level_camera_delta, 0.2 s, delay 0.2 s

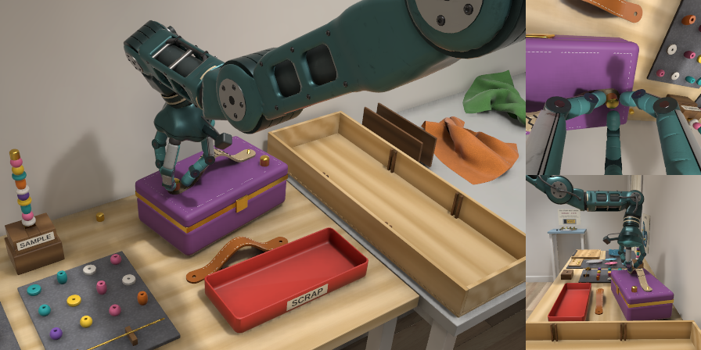R -131 633 928, -18 98 -6, -94 -19 -29, 22, tips 0 -20 152, 16 9 151, -16 10 151. Base. Camera 754, 2 56 83, 100 -3 0

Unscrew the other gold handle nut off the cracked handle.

R500502500500604500505t500499500i502502501m498501501 B500500500
